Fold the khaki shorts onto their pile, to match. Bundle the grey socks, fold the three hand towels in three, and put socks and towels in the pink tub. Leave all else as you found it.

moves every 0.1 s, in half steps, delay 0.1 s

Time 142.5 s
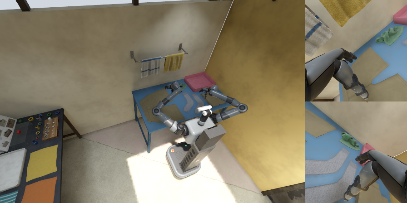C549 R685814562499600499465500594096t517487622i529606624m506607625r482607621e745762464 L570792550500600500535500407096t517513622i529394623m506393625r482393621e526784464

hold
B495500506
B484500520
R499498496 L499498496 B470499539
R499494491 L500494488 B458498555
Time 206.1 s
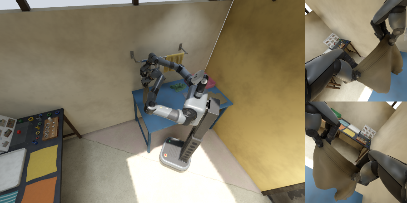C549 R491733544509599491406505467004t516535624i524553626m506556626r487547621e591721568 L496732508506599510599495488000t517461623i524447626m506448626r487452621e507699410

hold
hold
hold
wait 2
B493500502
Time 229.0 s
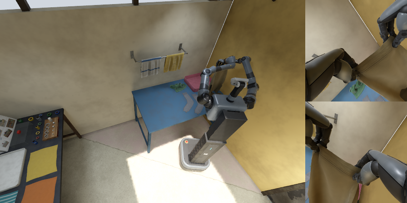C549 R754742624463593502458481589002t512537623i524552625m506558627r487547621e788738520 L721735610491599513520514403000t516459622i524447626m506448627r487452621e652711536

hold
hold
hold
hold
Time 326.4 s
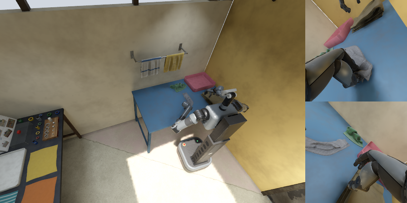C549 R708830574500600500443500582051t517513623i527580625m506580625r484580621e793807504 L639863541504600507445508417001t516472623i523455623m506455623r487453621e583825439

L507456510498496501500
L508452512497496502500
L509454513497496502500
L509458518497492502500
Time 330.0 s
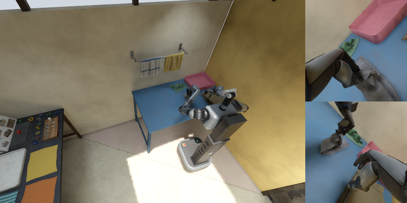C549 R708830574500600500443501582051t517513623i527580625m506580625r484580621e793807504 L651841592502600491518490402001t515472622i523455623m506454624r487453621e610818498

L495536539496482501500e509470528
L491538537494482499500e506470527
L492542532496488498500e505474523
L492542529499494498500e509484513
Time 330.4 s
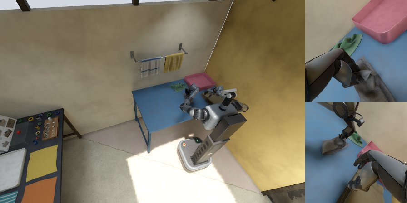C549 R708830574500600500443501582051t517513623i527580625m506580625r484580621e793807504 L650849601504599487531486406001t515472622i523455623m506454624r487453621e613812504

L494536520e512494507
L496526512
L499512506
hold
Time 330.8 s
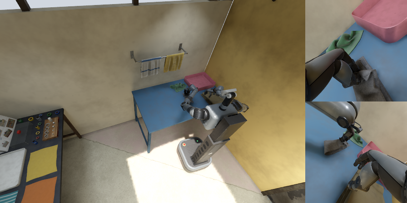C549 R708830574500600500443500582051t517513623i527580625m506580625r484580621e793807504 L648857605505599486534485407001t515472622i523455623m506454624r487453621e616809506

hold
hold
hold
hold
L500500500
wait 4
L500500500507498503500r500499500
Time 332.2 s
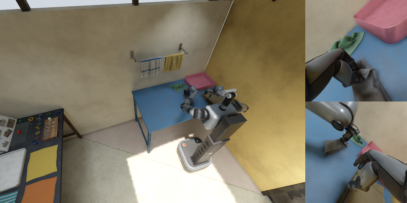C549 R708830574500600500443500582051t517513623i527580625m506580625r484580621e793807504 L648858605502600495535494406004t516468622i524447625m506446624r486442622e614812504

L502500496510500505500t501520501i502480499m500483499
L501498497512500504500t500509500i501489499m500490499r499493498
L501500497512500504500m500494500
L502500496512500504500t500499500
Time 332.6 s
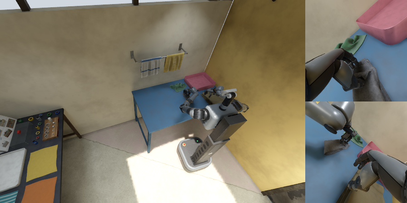C549 R708830574500600500443501582051t517513623i527580625m506580625r484580621e793807504 L648858605499600504535504406049t517487623i526422625m506422624r485421621e612814502

L502498496513500506500
L502500496513500506500
L502500496512500504500
L501500497512500504500
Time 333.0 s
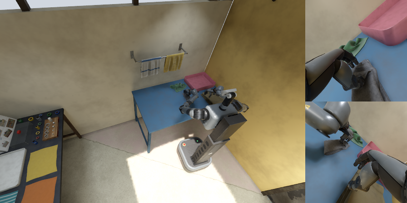C549 R708830574500600500443501582051t517513623i527580625m506580625r484580621e793807504 L649857605495599514534515407050t517486623i527420624m506420625r484420621e611817499

L501500497512500504500
L502500496512500504500
L502498496512500504500
L502500496512500504500
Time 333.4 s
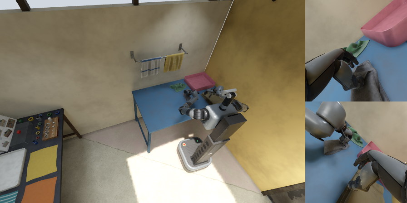C549 R708830574500600500443501582051t517513623i527580625m506580625r484580621e793807504 L649857604492597523534524409050t517486623i527420624m506420625r484420621e609819497

L501500497510500505500
L501500497507500503500
hold
hold
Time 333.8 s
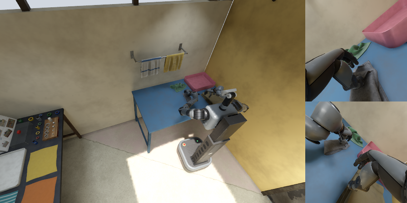C549 R708830574500600500443501582051t517513623i527580625m506580625r484580621e793807504 L650857604489595529533531411050t517486623i527420624m506420625r484420621e609820495

hold
hold
hold
L497500499
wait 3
L500502507e500492507
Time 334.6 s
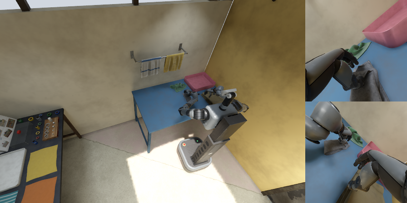C549 R708830574500600500443501582051t517513623i527580625m506580625r484580621e793807504 L649857604489595529533531411050t517486623i527420624m506420625r484420621e608820495

L498504516
L494502523
L491502530
L487500535
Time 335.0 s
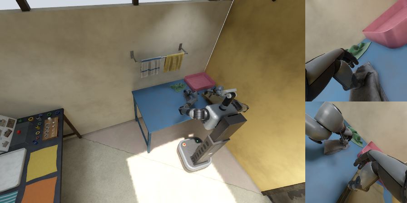C549 R708830574500600500443500582051t517513623i527580625m506580625r484580621e793807504 L649858607489595529533531411050t517486623i527420624m506420625r484420621e609818497

L488500536
L486500538
L485498539
L486500538
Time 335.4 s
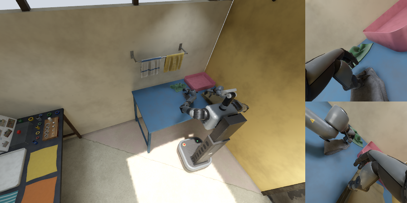C549 R708830574500600500443501582051t517513623i527580625m506580625r484580621e793807504 L646858615489595529533530411050t517486623i527420624m506420625r484420621e613815501

L486500538
L489500534
L489500531
L490500525
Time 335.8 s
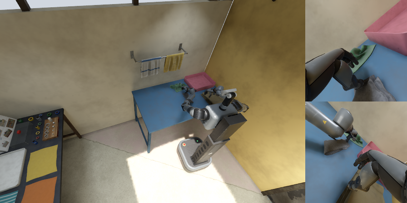C549 R708830574500600500443501582051t517513623i527580625m506580625r484580621e793807504 L643858623489595529533531411050t517486623i527420624m506420625r484420621e617811506

L491498520
L496498512
L498492508
L496484505
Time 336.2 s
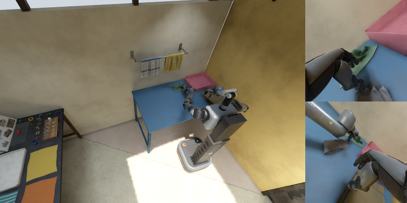C549 R708830574500600500443501582051t517513623i527580625m506580625r484580621e793807504 L641858628489595529533531411050t517486623i527420624m506420625r484420621e621808508

L495474503
L495464503
L497458502e482488505
L497464499e482488505
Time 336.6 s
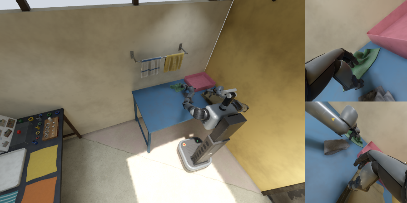C549 R708830574500600500443501582051t517513623i527580625m506580625r484580621e793807504 L640853629489595529533531411050t517486623i527420624m506420625r484420621e620807509

L497474499
L500486500
hold
hold
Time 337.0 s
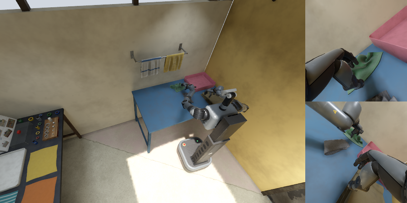C549 R708830574500600500443500582051t517513623i527580625m506580625r484580621e793807504 L640847629489595529533531411050t517486623i527420624m506420625r484420621e617805510

hold
L505490482497502499500t500505500i500495500m500495500r500495500
L511476462494506499500t500510500i501490500m500490500r499490500
L517468441491510497500
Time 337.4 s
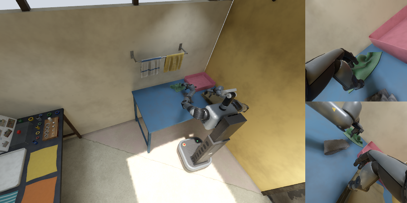C549 R708830574500600500443501582051t517513623i527580625m506580625r484580621e793807504 L641845626490596528532529410054t517488623i527417625m506417625r484418621e616805509

L521464426488514496500
L524470420486516497500e453516471
L524478420484514498500e458512472
L524488420484514498500
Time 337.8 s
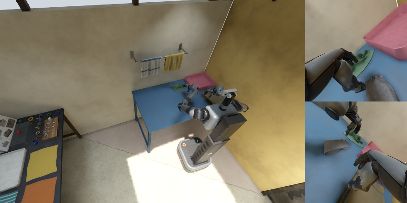C549 R708830574500600500443500582051t517513623i527580625m506580625r484580621e793807504 L646838610495598520523521405069t517496623i527410625m506410625r484410621e605810503

L526496419486516497500
L526508419487516499500
L524518420489516498500
L524530420489516498500
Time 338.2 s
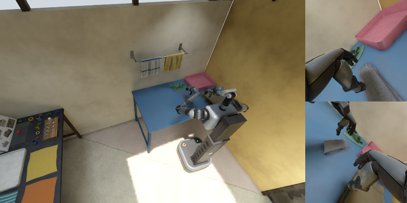C549 R708830574500600500443501582051t517513623i527580625m506580625r484580621e793807504 L651839592498599512512512401069t517496623i528410624m506410625r484410621e599814496

L524536423490516499500e477520460
L521536436493512500500e482514469
L514530455494508499500
L507516478497506499500
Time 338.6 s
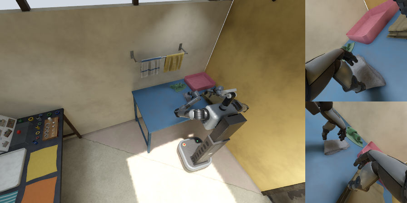C549 R708830574500600500443500582051t517513623i527580625m506580625r484580621e793807504 L656846577500600506502506400069t517496623i528410624m506410625r484410621e594819487

L503506493
hold
hold
L500506500500498500500t500495500i500504500m500503500r500503500
L500514500503494501500t500493500i499506500m500505500r501505500
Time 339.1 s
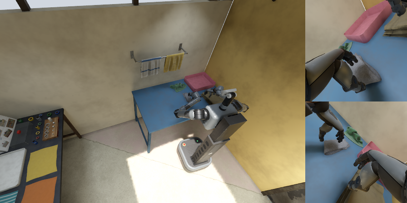C549 R708830574500600500443501582051t517513623i527580625m506580625r484580621e793807504 L657847575500600506500506400069t517496623i528410624m506410625r484410621e594820485

L500522500504492499500m500505500r500505500
L500528500506490501500i500504500m500505500r500504500
L500530500506488501500t500494500i500504500m500502500r500503500
L502530499507488500500t500499500i500502500m500502500
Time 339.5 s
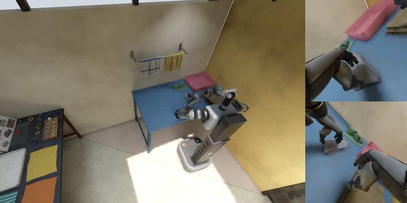C549 R708830574500600500443501582051t517513623i527580625m506580625r484580621e793807504 L657852576499600508506508401057t517490623i527416624m506415625r484415621e595822484

L502532499507490500500
L500530500506490501500
L500530500506490501500
L502530499507490500500
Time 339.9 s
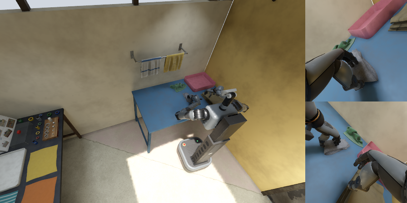C549 R708830574500600500443500582051t517513623i527580625m506580625r484580621e793807504 L657858576498599513514513402054t517488623i527418624m506417625r484417621e598825481

L499524498506490501500
L499516498503494501500
L500510500502498499500
hold
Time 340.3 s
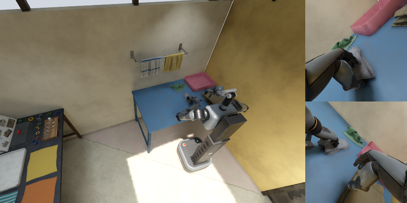C549 R708830574500600500443500582051t517513623i527580625m506580625r484580621e793807504 L657863576496599517520517404054t517488623i527418624m506417625r484417621e600827479

Lt500501501
hold
Lt501501501
L500506500
Lt501498500i500503500m500503500r500503500
L499506503t501496500i500505500m500505500r500505500
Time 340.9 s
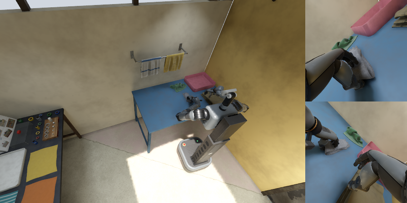C549 R708830574500600500443500582051t517513623i527580625m506580625r484580621e793807504 L657863576497599517521517404053t516488624i527418624m506417625r484417621e600827479

L499506506i500505500m500505500
L498506508i500505500m500505500r500505500
L498506508t500496500i500505500m500505500r500505500
L497504507t500495500i500505500m500505500r500505500
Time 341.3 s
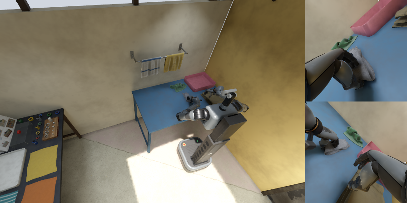C549 R708830574500600500443500582051t517513623i527580625m506580625r484580621e793807504 L657863577497599517521517404047t516487624i526424625m506423625r485423621e600827480

L497504507i500505500m500505500r500505500
L497504507t500495500i500504500m500505500r500505500
L497504507t500495500i500504500m500506500r500505500
L497502507t500494500i500504500m500506500r500505500
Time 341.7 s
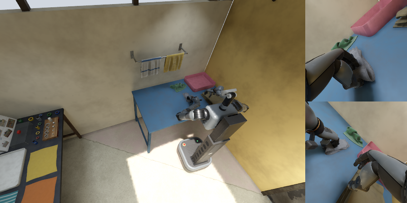C549 R708830574500600500443500582051t517513623i527580625m506580625r484580621e793807504 L657863578497599517521517404037t516484624i526430625m506429625r485429621e601827480

L497502507t500494500i500504500m500506500r500505500
L497502507t500494500i500505500m500506500r500505500e497494507
L497502507t500494500i500505500m500506500r500505500
L497500507t500493499i500505500m500506499r500505500
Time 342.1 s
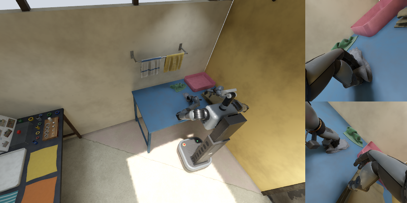C549 R708830574500600500443500582051t517513623i527580625m506580625r484580621e793807504 L656863579497598517521517404026t516478624i525435625m506435625r486435621e601826481

L499500506t500493499i500505500m500507499r500505500
L499502506t501494499i500505500m500506499r500505500
L499502506t501495500i499505500m500506500r500505500
L499502506t500495500i499506500m500506500r500505500
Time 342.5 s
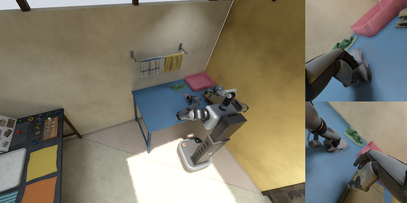C549 R708830574500600500443500582051t517513623i527580625m506580625r484580621e793807504 L656863580497598517521517404016t516473624i525440625m506441625r486441621e601826482

L499502506t500494500i499506500m500506500r500505500
L497502507t500498499i499507499m500507499r501506500
Lt500498499i499508499m500507499r501506500
L498504504i499508499m500508499r501506499
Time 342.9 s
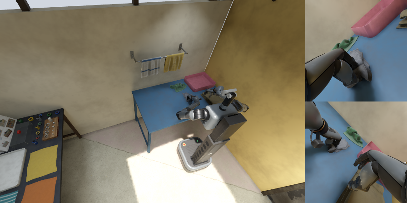C549 R708830574500600500443500582051t517513623i527580625m506580625r484580621e793807504 L656863582497598517521517404012t517474624i524445625m506446626r487446622e601825483

Lt500494499i500504499m500502499r500505499
Lt502478495i499510496m500506497
Lt504463487i499517491m500510494
Lt506455479i498524487m500513492
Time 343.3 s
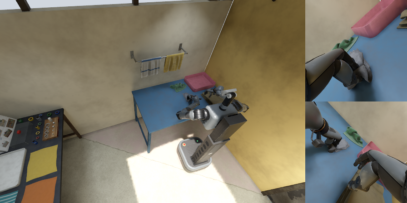C549 R708830574500600500443500582051t517513623i527580625m506580625r484580621e793807504 L656863582497598517521517404007t517473624i524448625m506448625r487451621e601825483

Lm500514492
hold
Li498526487m500515492
Lt506458479
Lm500516492
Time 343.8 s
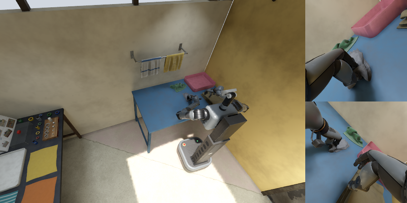C549 R708830574500600500443500582051t517513623i527580625m506580625r484580621e793807504 L656863582497598517521517404005t517470623i524448625m506448625r487451621e601825483

hold
Lt506457479i498527486
L499504498
L497498499498498501500m500516491
L497488502m500517491
L499476506497498499500
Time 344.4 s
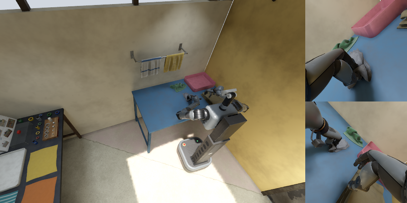C549 R708830574500600500443500582051t517513623i527580625m506580625r484580621e793807504 L656862582496599517521517404004t516469623i524448625m506448626r487451621e601825483

L498468508
L497466509497500499500t506457479
L496468512494498499500
L497472514493498497500
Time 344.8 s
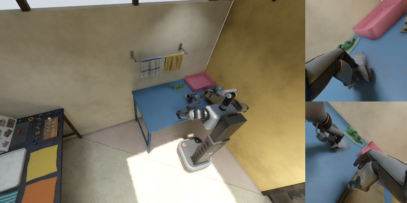C549 R708830574500600500443501582051t517513623i527580625m506580625r484580621e793807504 L655856584497599515522515404004t516469624i524449625m506448626r487451621e601824486

L495474518492498498500i498527486
L493478522490498499500
L491478527489496498500e506478532
L492480529489496498500
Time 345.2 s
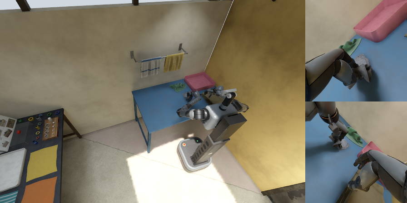C549 R708830574500600500443500582051t517513623i527580625m506580625r484580621e793807504 L654851587498600509524509403004t516470624i524449625m506448626r487451621e603821491

L492482532491498497500
L491488527493498497500
L491492520494498499500
L497494509
